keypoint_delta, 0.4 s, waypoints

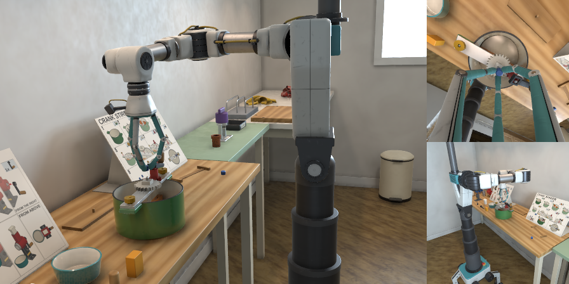R -204 361 1201, 1 100 0, 24 0 97, 12, tips 0 -10 199, 13 8 200, -10 6 199. Base. Camera 542, -1 24 97, 100 4 0

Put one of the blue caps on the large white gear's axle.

R500507500502500511496500487t501508498i483493494m514494494 B500500500
